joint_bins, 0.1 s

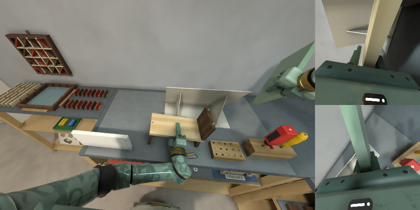R joints 98 79 -88 110 88 -78 96, 527 -435 337, 62 -9 -78, -50 -81 -31, 18. L joints 33 -4 -86 69 -34 -97 33, 475 -69 108, 100 3 1, 0 16 -99, 36. Torso joints 389. Base. Head 5 46. Camera 130 6 627, 70 6 -72, 8 -100 0

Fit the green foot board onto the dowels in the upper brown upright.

125 131 128 137 113 138 120 0 128 128 128 128 128 128 128 83 128 128 128 128 128 128
